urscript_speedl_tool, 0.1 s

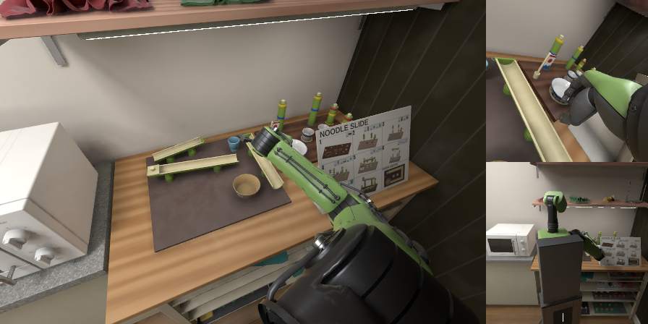R 132 526 571, 10 98 20, 57 -22 79, 25, tips 15 27 124, 24 66 126, 6 68 125, -10 40 66. Base. Head -40 45. Camera 643, 0 70 71, 100 0 0

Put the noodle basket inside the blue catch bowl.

speedl(in_tool([0.011, -0.142, -0.038, -0.15, 0.17, -0.66]), a=5)
rq_move(201)
set_thumb([0.000, 0.000, 0.000])
set_index([0.000, -0.024, 0.001])
set_middle([0.000, 0.000, 0.000])
set_ring([0.000, 0.000, 0.000])
set_base([0.000, 0.000, 0.00])
set_head([0.00, 0.00])
